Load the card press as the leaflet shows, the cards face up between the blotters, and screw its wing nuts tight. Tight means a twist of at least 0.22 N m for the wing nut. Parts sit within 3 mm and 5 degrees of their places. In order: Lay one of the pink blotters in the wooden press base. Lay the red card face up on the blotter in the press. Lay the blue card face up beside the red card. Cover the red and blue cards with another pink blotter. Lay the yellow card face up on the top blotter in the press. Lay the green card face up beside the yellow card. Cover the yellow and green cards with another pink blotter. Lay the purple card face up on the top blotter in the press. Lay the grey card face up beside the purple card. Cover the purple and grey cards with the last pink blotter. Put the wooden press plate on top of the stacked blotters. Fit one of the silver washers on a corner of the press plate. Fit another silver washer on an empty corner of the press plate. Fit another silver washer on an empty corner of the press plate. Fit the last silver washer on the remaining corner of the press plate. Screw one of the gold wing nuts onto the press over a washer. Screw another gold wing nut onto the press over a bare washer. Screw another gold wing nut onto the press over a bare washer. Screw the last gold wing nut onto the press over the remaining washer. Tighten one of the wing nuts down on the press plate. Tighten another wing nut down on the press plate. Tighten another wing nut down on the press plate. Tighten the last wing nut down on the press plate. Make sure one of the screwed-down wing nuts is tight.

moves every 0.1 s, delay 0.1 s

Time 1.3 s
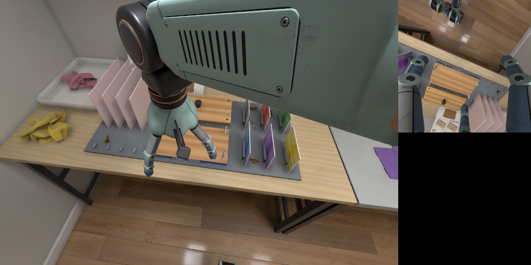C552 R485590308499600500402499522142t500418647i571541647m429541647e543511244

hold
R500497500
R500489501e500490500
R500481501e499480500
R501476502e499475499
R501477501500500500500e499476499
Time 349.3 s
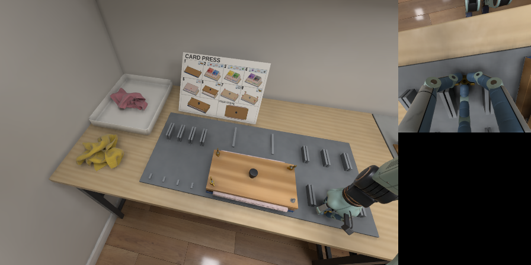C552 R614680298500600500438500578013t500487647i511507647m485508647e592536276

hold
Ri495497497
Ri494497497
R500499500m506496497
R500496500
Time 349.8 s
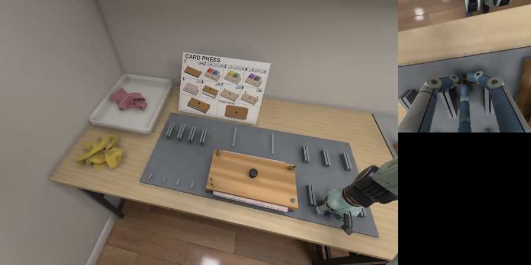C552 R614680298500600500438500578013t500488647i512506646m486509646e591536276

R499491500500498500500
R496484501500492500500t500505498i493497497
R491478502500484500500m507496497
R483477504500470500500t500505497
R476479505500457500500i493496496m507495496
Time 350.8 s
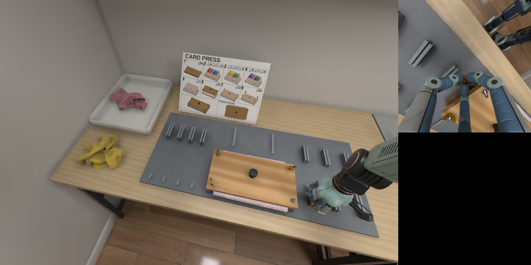C552 R597663301500600500401500483012t500488646i512506646m485508646e575523268

R469485507499452501500
R475490505499466501500
R482493504500480501500
R490497502500491501500
hold
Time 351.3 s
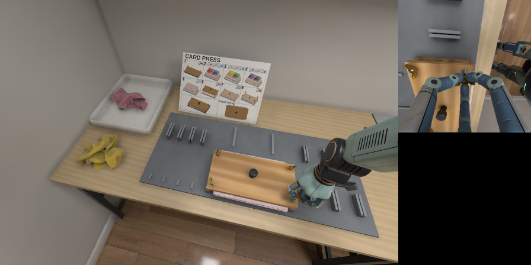C552 R582656304500600500440500420012t500488646i512506646m486508646e565518263

R500500500
hold
hold
R500502500
R501504500
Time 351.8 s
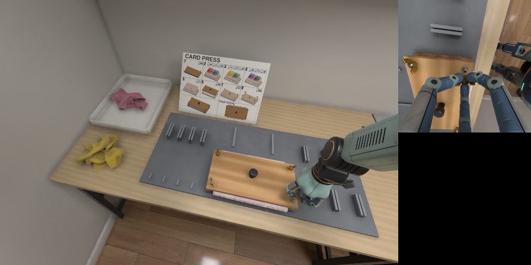C552 R582656304500600499441499419012t500488646i512506646m486508646e565518263

R501505500
R501505500
R501505500
R501505500
R501506500
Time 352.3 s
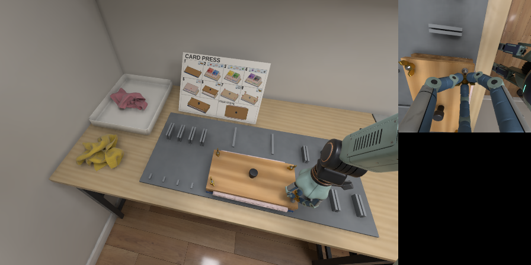C552 R582658304500600499441499419012t500488646i512506646m486508646e567520266

R500506500
R500505500
R500506500
R500506500
R500505500
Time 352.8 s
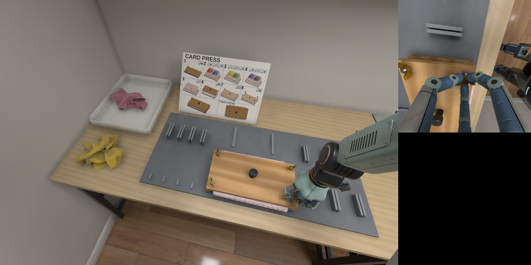C552 R582662304500600499441499419012t500488646i512506646m486508646e568522269

R500505500
R500500500i494497497
hold
hold
hold
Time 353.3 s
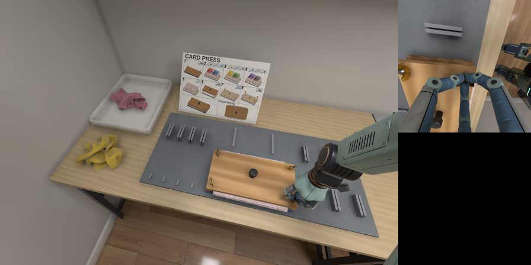C552 R582662304499600499441499419007t500490645i510505645m488507645e568522269

hold
hold
R500494500
R500487500
R500484499
R500486499
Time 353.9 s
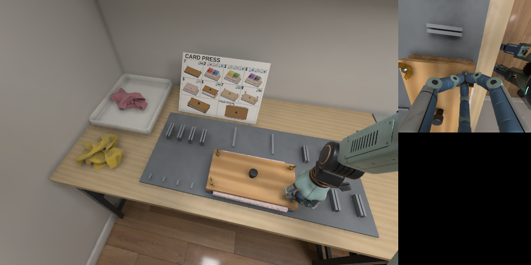C552 R582659304500600499441499419007t500490645i510505645m487507645e566520265

R500492500i494498498
hold
hold
Ri494499497m507496497
R499500501500501500500
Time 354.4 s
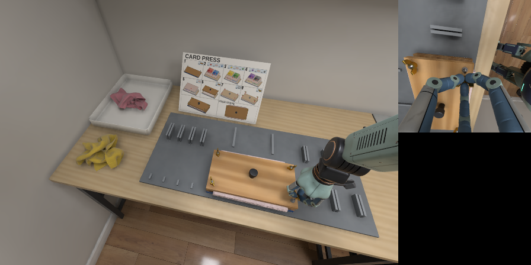C552 R582656304500600499441499419007t500491645i509504645m487507646e566519263

R495501505500505500500
R491502511500510500500m508497496
R488503516500514500500
R486505519500515500500
R486508519501512500500
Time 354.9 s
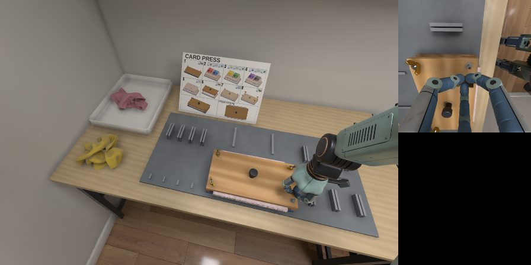C552 R578657309500600499428499430007t500491645i509505645m487507646e564521268

R487511516501507500500t500502499
R489512514
R492512511500501500500m508496495
R496510506
R498507502m507496496
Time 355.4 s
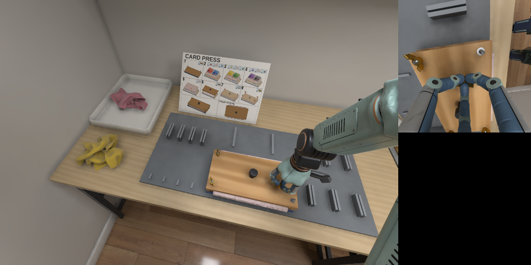C552 R572663317500600499422500437007t500491645i509505645m487507646e563525275

R499504500
R500503500
R500502500i495500498
R500501500
hold
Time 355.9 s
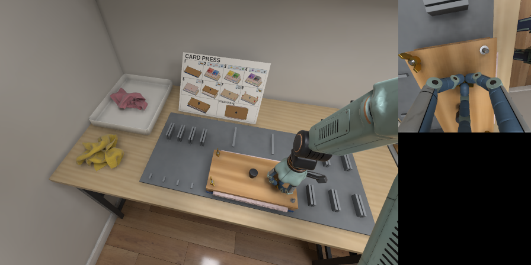C552 R572665318500600500422500437007t500491645i509505645m487507646e563526276

hold
Rt500501500i497500499m504498498
Rt500499500i499500500m501500500
Rt500498500i502501500m498501500
Rt500496500i504502500m496502500
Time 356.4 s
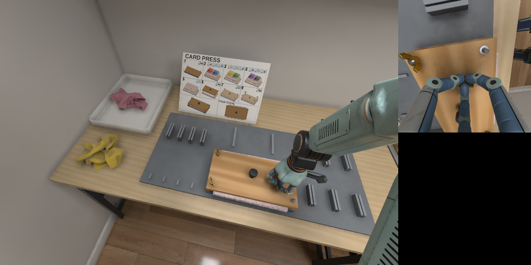C552 R572665317500600500422500437008t500490645i509505645m487507646e563526276

R500501500t500488500i511506500m490506500
Rt500487501i512508501m488507501
Rt500489501i509506501m493504501
Rm498501501
hold
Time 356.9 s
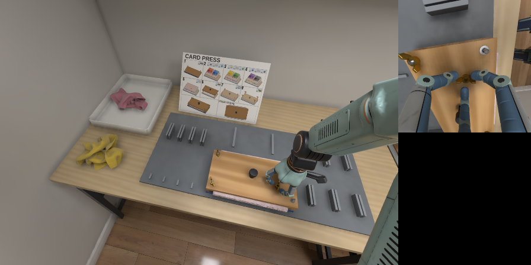C552 R572665317500600500422500437035t500476646i521512646m477514646e563526277

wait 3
R499501499
R498502499
R498503499
R498503499
R499502500
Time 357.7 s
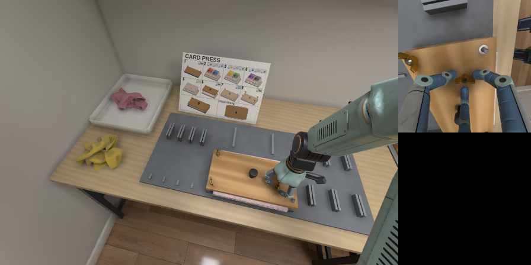C552 R571666317500600500422500437035t500474646i522513646m477513647e563526277

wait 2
R500500500
Rt500504501i497498501m504497500
hold
Rt500505500i496498500m505497500
Rt500506500i495497500m505497500
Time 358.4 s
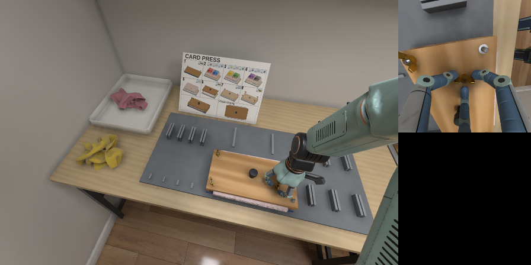C552 R571666317500600500422500437029t500478647i520512647m481511647e563527277

Rt500506500i495497500m505497500
Rt500505500i495497500m505497500
Rt500506500i495497500m505497500
Rt500506500i495497500m503499500
Rt500500499i494497499m501500499
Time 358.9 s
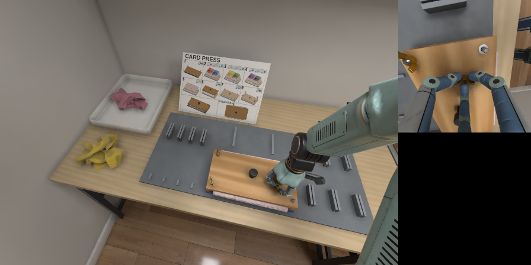C552 R571666317500600500422500437016t500485647i515508647m486508647e563527277

Rt500499499i494497499
Rt500505498i495498497m506496497
Rt500510497i493496496m511494495
Ri494497496
Ri493496496m510493495
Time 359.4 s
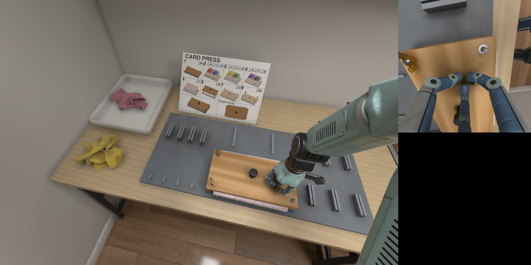C552 R571666317500600500422500437012t500487647i511506647m487509647e563527277

hold
Rm509492495
hold
R500500500t500508496i492495496m509492495
R500497500
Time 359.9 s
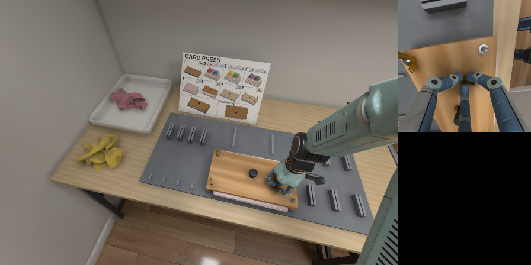C552 R571666317500600500422500437012t500487647i511506647m487509647e563527277

R501493499
R504486495500497500500
R509482489500494500500
R516481480500489500500
R522485474500485500500
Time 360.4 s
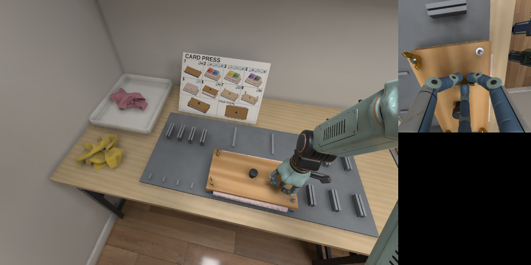C552 R574660314500600500426500432012t500487647i511506647m486508647e564521269

R521490476500486500500
R515495483500490500500
R507498491
Ri493496496m509491495
R500500500499500499500
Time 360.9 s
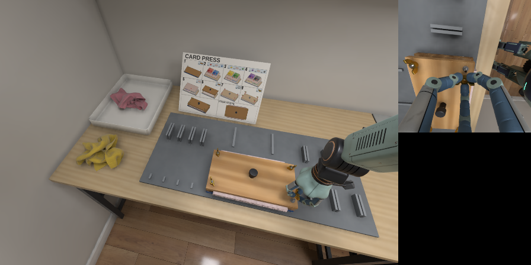C552 R582656304500600501440500420012t500487647i511506647m486508647e565518263

hold
R500500500
hold
R501504499
R501507499
